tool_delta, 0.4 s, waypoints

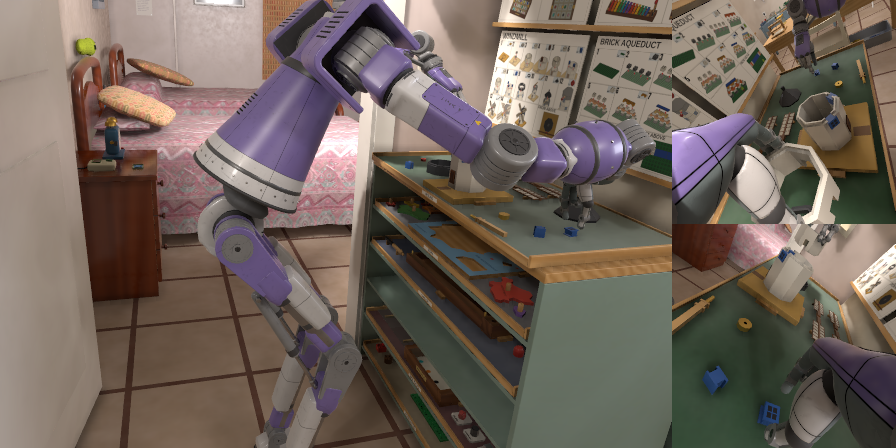R 553 383 1150, 3 100 1, -20 0 98, 26, tips 15 18 124, 15 74 125, 6 44 71, -10 40 64. L 325 240 1598, 0 100 0, -79 0 61, 93, tips 15 7 124, 24 -102 126, 6 -100 126, -10 -43 55. Base. Camera 1235, 2 35 94, 100 -5 0

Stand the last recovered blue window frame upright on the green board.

R501502497519478548497t500502500i500500500m500500504r500500502 L500500500500500500485t501483503i499511502m500507500r500500500 B500500500
